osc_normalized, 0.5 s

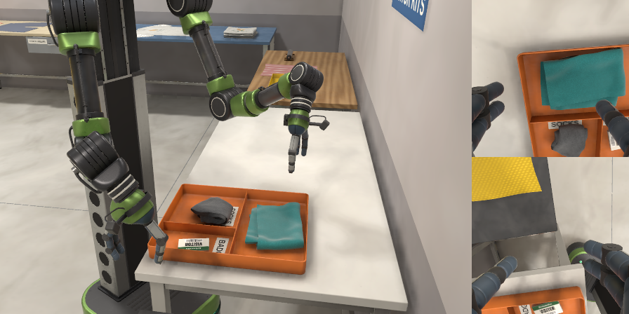R 533 -453 170, 0 0 -100, -91 -41 0, 74, tips 0 -46 146, 12 45 147, -12 45 147. L 590 105 199, 0 -1 -100, 32 -95 1, 102, tips 0 60 146, 12 -59 147, -12 -59 147. Base. Camera 1167 -934 762, -55 72 -43, 79 61 0

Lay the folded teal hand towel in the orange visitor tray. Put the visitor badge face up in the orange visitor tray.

[0.000, 0.001, 0.000, 0.000, 0.000, 0.000, -0.18, 0.000, 0.000, 0.000, 0.000, 0.000, 0.000, 0.000, 0.000, 0.000, 0.016, 0.027, 0.005, -0.001, 0.002, 0.033, -0.63, 0.000, 0.000, 0.000, 0.000, 0.000, 0.000, 0.000, 0.000, 0.000, 0.000, 0.000, 0.000]
